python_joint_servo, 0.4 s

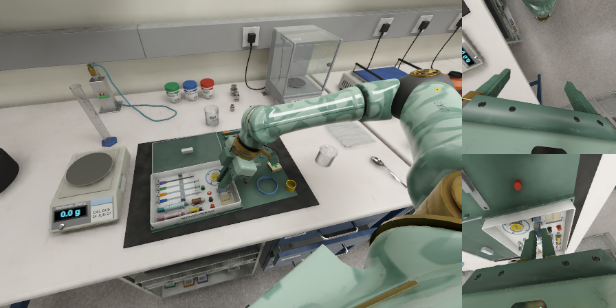R joints 89 64 -100 122 99 -58 -1, 426 -191 59, 14 44 -89, -96 29 -1, 12. L joints 147 86 -120 128 -122 129 -149, 341 382 238, 0 -1 -100, -57 82 0, 110. Torso joints 298. Base. Camera 149 -43 507, 57 -37 -73, -54 -84 0
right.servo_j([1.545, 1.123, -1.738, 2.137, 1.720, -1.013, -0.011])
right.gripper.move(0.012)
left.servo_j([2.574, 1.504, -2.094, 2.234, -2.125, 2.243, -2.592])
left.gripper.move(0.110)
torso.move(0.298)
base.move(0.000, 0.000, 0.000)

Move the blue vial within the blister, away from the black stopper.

right.servo_j([1.534, 1.121, -1.740, 2.131, 1.712, -1.001, -0.023])
right.gripper.move(0.008)
